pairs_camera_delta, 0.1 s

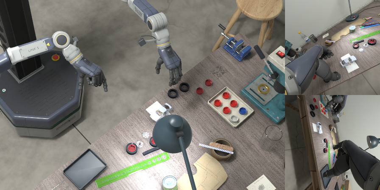R -201 -28 1836, 0 89 46, 99 7 -13, 63, tips 15 -6 124, 15 100 125, 6 44 74, -10 40 66, -22 39 59. L 94 -75 1906, -13 69 71, -65 -60 46, 70, tips 15 -5 125, 21 -89 126, 4 -89 125, -12 -90 122, -28 -91 109. Camera 1747, 7 -52 -85

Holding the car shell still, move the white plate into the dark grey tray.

R: position x=+35 y=+6 z=+21 rotation rx=-5.5 ry=-4.8 rz=-5.8 thumb thumb_x=+0 thumb_y=+0 thumb_z=+0 index index_x=+0 index_y=+0 index_z=+0 middle middle_x=+0 middle_y=+0 middle_z=+0 ring ring_x=+0 ring_y=+0 ring_z=+0 little little_x=+0 little_y=+0 little_z=+0 | L: position x=+13 y=+39 z=+5 rotation rx=-2.4 ry=-0.6 rz=+0.1 thumb thumb_x=+0 thumb_y=+0 thumb_z=+0 index index_x=+0 index_y=+0 index_z=+0 middle middle_x=+0 middle_y=+0 middle_z=+0 ring ring_x=+0 ring_y=+0 ring_z=+0 little little_x=+0 little_y=+0 little_z=+1
